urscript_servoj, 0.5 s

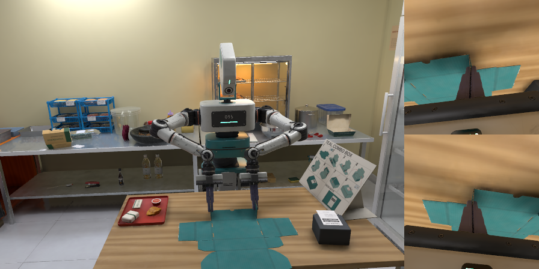R joints 93 32 -114 100 62 -60 80, 552 -141 43, 41 0 -91, 0 100 0, 1. L joints 84 23 -102 94 58 -71 80, 551 75 43, 41 0 -91, 0 100 0, 1. Torso joints 386. Base. Camera 1769 -197 768, -96 2 -27, 3 100 -3
servoj([1.6195, 0.5595, -1.9919, 1.7449, 1.0885, -1.0511, 1.3878]) # right
rq_move(253) # right
servoj([1.4576, 0.4077, -1.7756, 1.6472, 1.0206, -1.2313, 1.3904]) # left
rq_move(253) # left
set_torso([0.386])
set_base([0.000, 0.000, 0.0000])

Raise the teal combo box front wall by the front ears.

servoj([1.6353, 0.4713, -1.9088, 1.5366, 1.6154, -1.2536, 1.0596]) # right
rq_move(255) # right
servoj([1.4719, 0.3971, -1.6744, 1.4803, 1.4667, -1.4116, 1.0998]) # left
rq_move(255) # left
